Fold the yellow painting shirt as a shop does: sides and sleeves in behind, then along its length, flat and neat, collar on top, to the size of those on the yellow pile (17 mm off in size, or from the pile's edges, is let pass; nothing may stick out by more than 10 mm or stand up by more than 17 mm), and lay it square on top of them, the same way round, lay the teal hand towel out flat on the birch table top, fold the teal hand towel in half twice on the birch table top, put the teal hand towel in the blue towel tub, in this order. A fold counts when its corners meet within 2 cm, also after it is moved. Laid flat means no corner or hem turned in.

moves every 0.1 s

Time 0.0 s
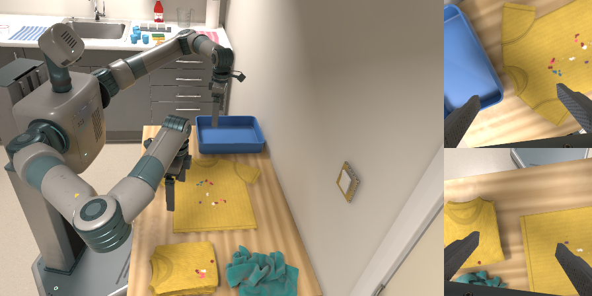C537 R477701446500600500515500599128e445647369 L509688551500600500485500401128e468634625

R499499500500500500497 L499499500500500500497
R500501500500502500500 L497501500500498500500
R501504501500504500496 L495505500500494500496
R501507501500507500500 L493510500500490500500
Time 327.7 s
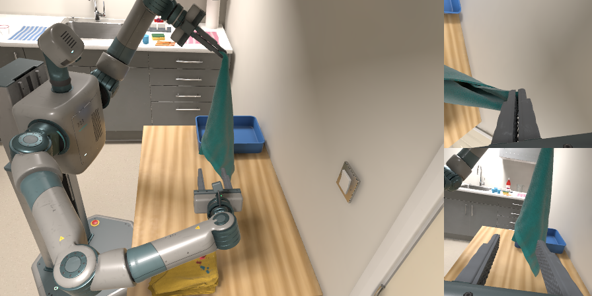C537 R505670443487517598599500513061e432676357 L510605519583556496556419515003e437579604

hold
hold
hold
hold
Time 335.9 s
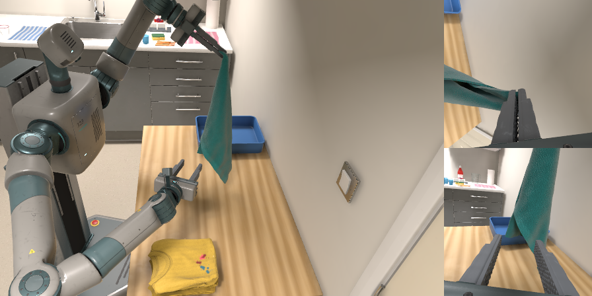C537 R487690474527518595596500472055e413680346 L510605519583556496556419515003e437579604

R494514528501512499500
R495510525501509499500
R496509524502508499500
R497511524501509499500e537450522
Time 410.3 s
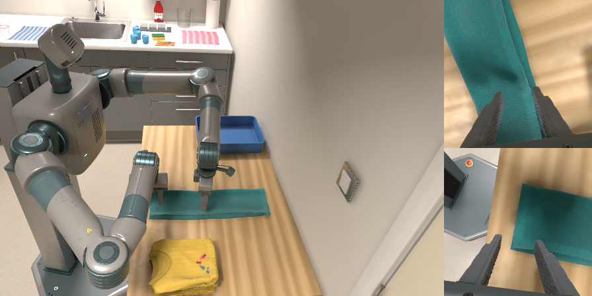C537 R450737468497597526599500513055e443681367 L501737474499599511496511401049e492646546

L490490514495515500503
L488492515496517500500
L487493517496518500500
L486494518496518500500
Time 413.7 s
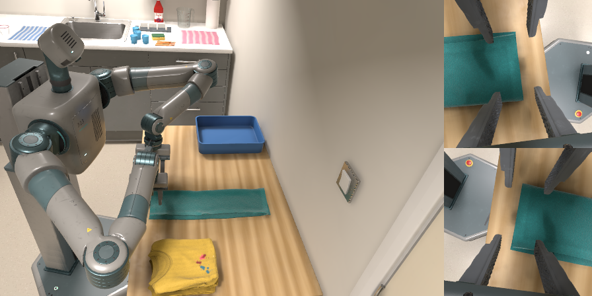C537 R450737468497597526599500513055e443681367 L448738493498599484401496487055e493648573

R499507501500500499500 L499507500500500498500
R499512501499501498500 L499512500
R499514501e499507500 L499514501500499497500
R500516501499500498500 L499516501500499497500
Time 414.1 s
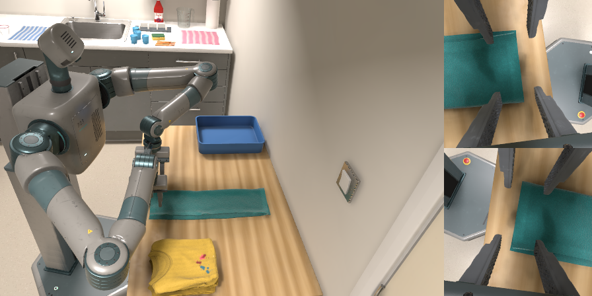C537 R450741468498597525599499513055e443683368 L448741493500599484401498487055e493651571

R500517501499500497500 L499517500501500496500
R499518501 L499518500501500496500
R499518501499500497500 L500518500501500496500
R499517502 L500517500500500497500
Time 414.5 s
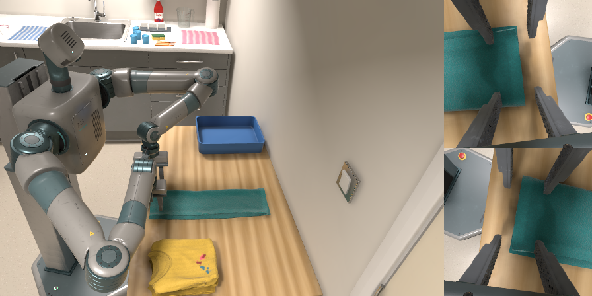C537 R451747468501597524599496513055e442687368 L448747493505599485401503487055e494656567

R499516502499500497500 L499517500500500497500
R500514502 L499514501500500497500
R499511501500501498500 L499512501
R499507501 L499507501
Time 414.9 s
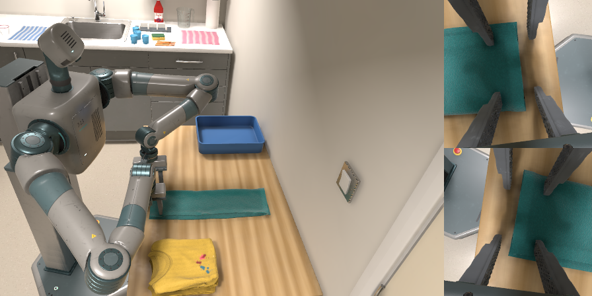C537 R451753469503597523599494513055e441691369 L448753493508599485401506487055e494661565

L499503500500500499500
L499501501
hold
hold
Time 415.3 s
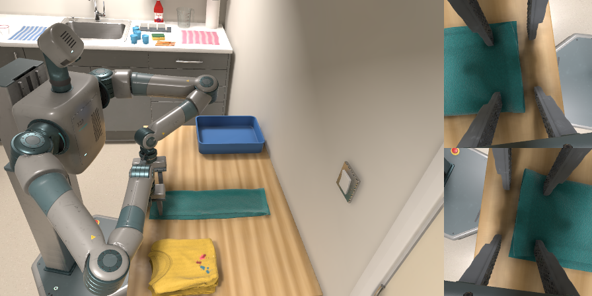C537 R451753469504597524599493512055e441692369 L448754493509598485401507487055e494662564

R501501500499500500493 L501501501500499500493
R503502501499500500487 L502502501500499500487
R504502501 L503502502e500496504
R504501501500500501492 L503502502500500501494e500495506
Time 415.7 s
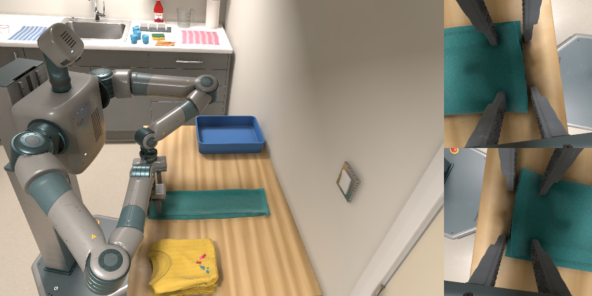C537 R451754469505597523599492512042e441692369 L449754493510598485401508486042e494662564

R504501501 L505501502e499496506
R504501501500500501495 L504501502500500501493e499499506
R505501501 L505501502e499500506
R504501501500500500494 L504502502500500500493e500503507
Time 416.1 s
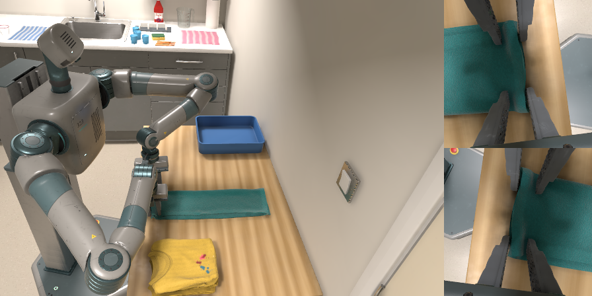C537 R453753469504597523599493512029e442692369 L450753493509598485401507487029e494660566

R504501501 L505502502e500501507
R504501501500500500494 L504502501500500500495e500500505
R505501501 L505502501e500499505
R504501500499500500493 L504502502500500501492e499501506
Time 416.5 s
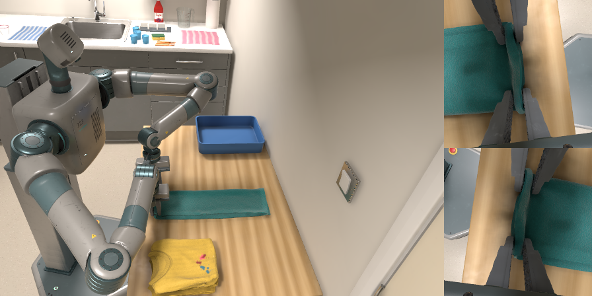C537 R454753469504597524599493513016e442692369 L452753493509598485401507487018e494660567

R505502500 L505502502e499500506
R505502501499500500494 L504502502500499501494e499501505
R505501501500500500494 L505502502501499500495e500502504
R504501500 L504502502e500502503
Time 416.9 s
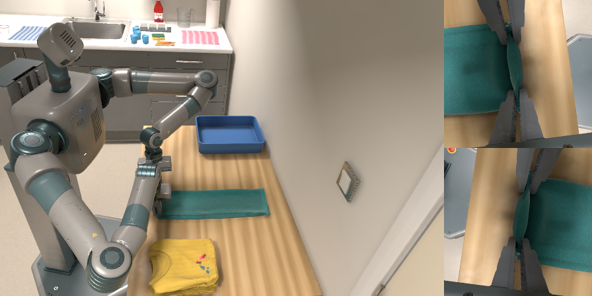C537 R456753469504597523599493513009e443691370 L453753494509598485401507486007e494659568

R503501500
L502502502500500500500
hold
hold
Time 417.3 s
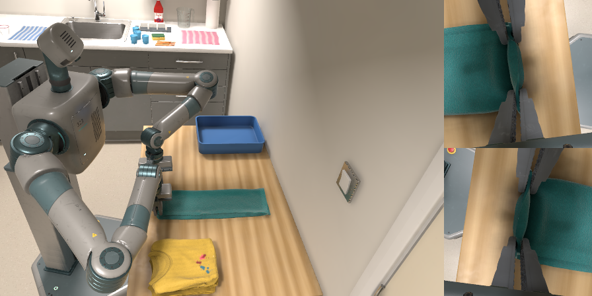C537 R456753469504597524599493513009e442691370 L454753494509598485401507486007e494659569

hold
R501497500 L501497501
R502491500499501501500 L501492502
R503486501 L502487502500500501500
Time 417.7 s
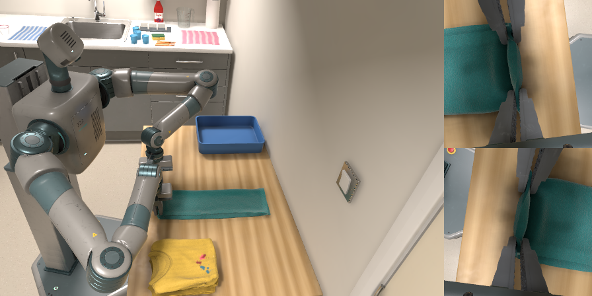C537 R457752469504597524599493513008e443690370 L454752494509598485401507486006e494658569

R503483501499500501500 L503483502
R503482501 L504481502
R504480501500500501500 L504480501
R505479501500500501500 L505480501500500501500
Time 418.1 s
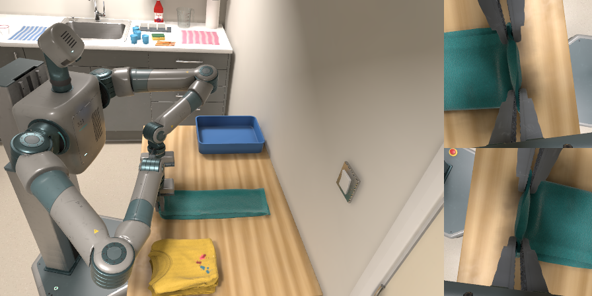C537 R458746470503597523599494512008e445686371 L456747494508598485401506487006e493653572

R507479501e506482501 L506479501
R508477502 L508477502500500502500
R509475502499500501500 L510475503
R512473503499500502500 L512473503500500502500
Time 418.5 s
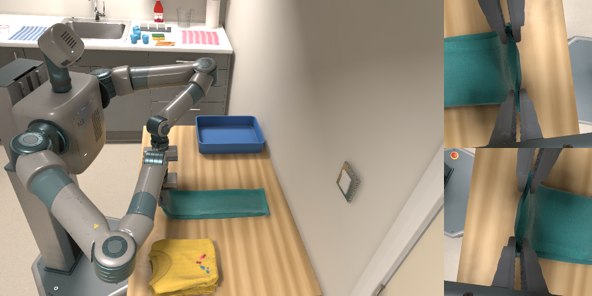C537 R461739470502597523599495512008e447680371 L459739494506599484401504487006e492646576

R515472502 L514472503500500502500
R517471503500500502500 L517471503500500503500
R519470503 L520470503e491479518
R520471503500499501500 L521471504500500502500
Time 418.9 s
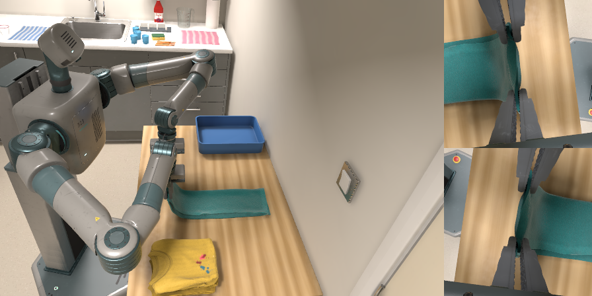C537 R467729471500597523599497512008e450674373 L465729495503599485401501487006e489639582

R522472503499499501500 L522472503500500502500
R524473503 L525473504499500502500
R527474504 L527475504499500502500
R530475505500500500500 L530476505500500502500
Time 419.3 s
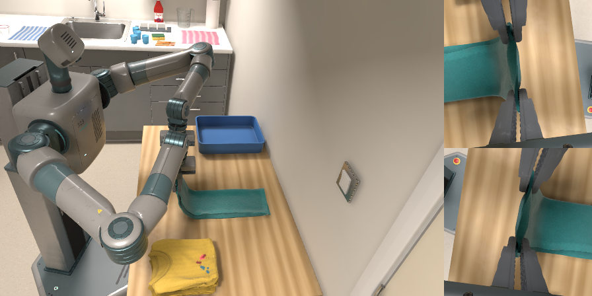C537 R476720472498597522599499513008e453668377 L474720496501599484401499487006e487635588

R532477505 L532477505500501502500
R534480504500500501500 L534479505500501502500
R534482504 L535482505
R534485504500500499500 L534486505500500501500e499500504
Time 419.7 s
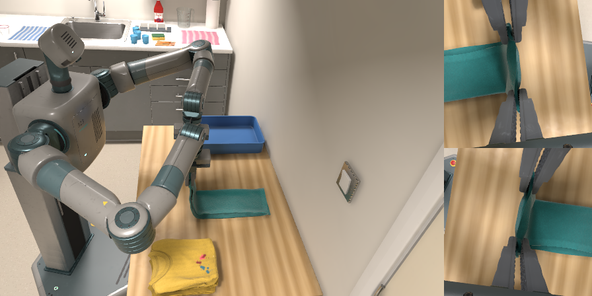C537 R488712473497597523599500513008e457664381 L485712497498599484401496488006e485634592

R532488505 L533489505e500501502
R532490504500501497500 L533490505e500501501
R532492504 L533492505e501503500
R532494504500501497500 L533493505e502504497
